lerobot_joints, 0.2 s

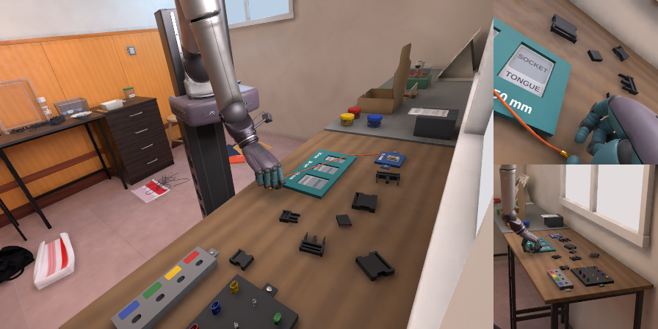R joints 17 50 12 134 -5 -38 -16, 415 7 10, -1 0 -100, 99 14 -1, 6, tips 18 32 106, 18 63 108, 7 43 74, -10 40 66, -21 39 60. Torso joints 703. Base. Camera 927 -310 404, -80 39 -46, 50 86 -13
{"j1.pos": 17.3, "j2.pos": 49.8, "j3.pos": 11.6, "j4.pos": 133.9, "j5.pos": -5.2, "j6.pos": -37.9, "j7.pos": -15.6, "grip.pos": 7, "thumb_x.pos": 17.9, "thumb_y.pos": 31.9, "thumb_z.pos": 105.8, "index_x.pos": 18.1, "index_y.pos": 62.9, "index_z.pos": 107.6, "middle_x.pos": 6.5, "middle_y.pos": 43.5, "middle_z.pos": 74.3, "ring_x.pos": -9.8, "ring_y.pos": 39.9, "ring_z.pos": 65.9, "little_x.pos": -21.2, "little_y.pos": 39.0, "little_z.pos": 59.7, "t1.pos": 702.8, "forward.pos": 0.0, "left.pos": 0.0, "turn_left.pos": 0.0}

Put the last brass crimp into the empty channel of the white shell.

{"j1.pos": 17.0, "j2.pos": 52.9, "j3.pos": 11.1, "j4.pos": 132.8, "j5.pos": -5.7, "j6.pos": -39.8, "j7.pos": -16.1, "grip.pos": 7, "thumb_x.pos": 18.0, "thumb_y.pos": 31.7, "thumb_z.pos": 105.8, "index_x.pos": 18.1, "index_y.pos": 62.9, "index_z.pos": 107.6, "middle_x.pos": 6.5, "middle_y.pos": 43.5, "middle_z.pos": 73.9, "ring_x.pos": -9.8, "ring_y.pos": 39.9, "ring_z.pos": 65.8, "little_x.pos": -21.0, "little_y.pos": 39.0, "little_z.pos": 59.7, "t1.pos": 702.9, "forward.pos": 0.0, "left.pos": -0.2, "turn_left.pos": 0.0}
